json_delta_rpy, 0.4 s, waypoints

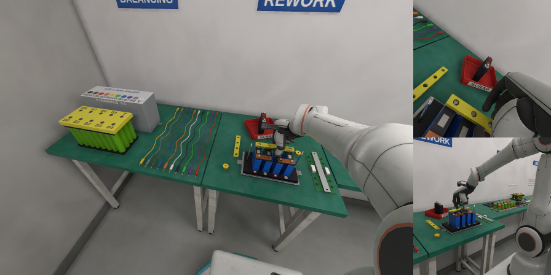R 589 -11 100, 2 -1 -100, 100 -2 2, 19, tips 24 38 155, 24 95 157, 9 62 105, -14 57 94, -31 56 84. Base. Camera 22 175 626, 72 16 -67, 22 -98 0

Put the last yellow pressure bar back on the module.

{"arm": {"position": {"x": 3.5, "y": 8.4, "z": 21.8}, "rotation": {"roll": 0.5, "pitch": 0.0, "yaw": -4.5}, "thumb": {"thumb_x": -0.1, "thumb_y": -0.3, "thumb_z": 0.0}, "index": {"index_x": 0.0, "index_y": -0.2, "index_z": -0.1}, "middle": {"middle_x": 0.0, "middle_y": 0.1, "middle_z": 0.2}, "little": {"little_x": 0.8, "little_y": -1.0, "little_z": 0.6}}}
